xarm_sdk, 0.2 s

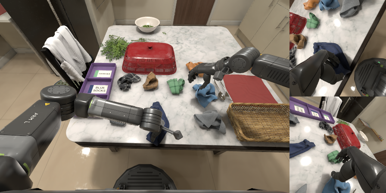R 502 -254 179, 0 1 -100, 77 64 1, 44, tips 15 18 124, 21 76 125, 4 77 125, -12 77 122, -27 79 109. L 295 -50 28, -29 17 -94, -83 45 34, 34, tips 15 -23 124, 21 -72 125, 4 -72 125, -12 -70 122, -28 -72 109. Base. Head 0 52. Camera 78 -2 643, 60 0 -80, 0 -100 0
right.set_servo_cartesian([502.1, -253.7, 179.2, 179.7, -0.2, 129.8])
right.set_gripper_position(387)
right.move_thumb(14.9, 17.8, 124.2)
right.move_index(20.9, 76.3, 125.3)
right.move_middle(3.9, 76.5, 125.3)
right.move_ring(-12.4, 76.8, 121.7)
right.move_little(-27.5, 78.8, 109.3)
left.set_servo_cartesian([294.7, -50.2, 28.3, 160.3, 0.3, -118.8])
left.set_gripper_position(300)
left.move_thumb(15.2, -23.3, 124.0)
left.move_index(21.1, -72.0, 125.2)
left.move_middle(3.9, -72.4, 125.2)
left.move_ring(-12.4, -70.0, 121.6)
left.move_little(-27.8, -72.2, 109.4)
base.move(0.0, 0.0, 0.0)
head.move(0.0, 51.9)

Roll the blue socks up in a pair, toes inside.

right.set_servo_cartesian([502.3, -254.1, 178.9, 179.7, -0.1, 129.8])
right.move_thumb(15.0, 17.5, 124.2)
right.move_index(20.9, 75.6, 125.3)
right.move_middle(3.9, 76.6, 125.3)
right.move_ring(-12.3, 76.2, 121.7)
right.move_little(-27.3, 78.1, 109.3)
left.set_servo_cartesian([297.6, -52.1, 29.3, 154.8, 0.2, -118.8])
left.set_gripper_position(244)
left.move_thumb(15.6, -26.3, 124.0)
left.move_index(21.1, -69.3, 125.2)
left.move_middle(3.9, -70.0, 125.2)
left.move_ring(-12.4, -69.6, 121.6)
left.move_little(-27.8, -70.6, 109.4)
base.move(-0.2, 0.2, 0.0)
head.move(-0.1, 51.8)
